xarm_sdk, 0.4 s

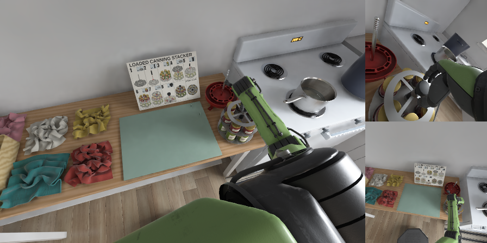R 446 -540 229, -7 -3 -100, 15 -99 2, 50, tips 15 14 124, 24 79 125, 6 79 125, -10 40 66. Base. Head -25 57. Camera 112 -30 887, 49 -23 -84, -42 -91 0
arm.set_servo_cartesian([445.7, -540.3, 229.2, 178.6, 4.1, 8.8])
arm.set_gripper_position(443)
arm.move_thumb(15.1, 14.0, 124.4)
arm.move_index(24.2, 79.1, 125.1)
arm.move_middle(6.3, 79.0, 124.8)
arm.move_ring(-9.9, 40.1, 65.9)
base.move(0.0, 0.0, 0.0)
head.move(-25.0, 57.1)

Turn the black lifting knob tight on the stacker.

arm.set_servo_cartesian([447.4, -538.7, 228.1, 177.7, 13.8, 32.4])
arm.set_gripper_position(327)
arm.move_thumb(15.2, 21.5, 124.5)
arm.move_index(23.4, 72.2, 125.1)
arm.move_middle(6.3, 72.5, 124.8)
arm.move_ring(-9.9, 40.1, 66.1)
